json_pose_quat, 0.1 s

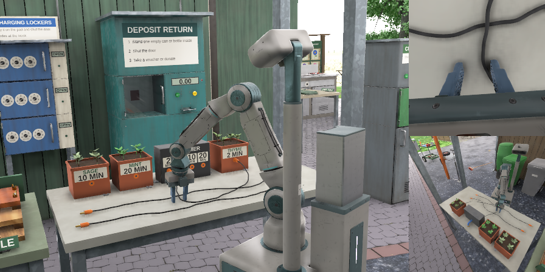R 519 93 14, 18 -6 -98, -30 -95 0, 40. Base. Camera -748 1118 602, 72 -67 -20, -69 -73 -4
{"arm": {"position": [0.519, 0.093, 0.014], "rotation": [0.017, 0.983, -0.153, 0.095], "gripper": 0.040}, "base": [0.000, 0.000, 0.000]}

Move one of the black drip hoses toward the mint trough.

{"arm": {"position": [0.530, 0.117, 0.013], "rotation": [0.018, 0.983, -0.153, 0.095], "gripper": 0.042}}
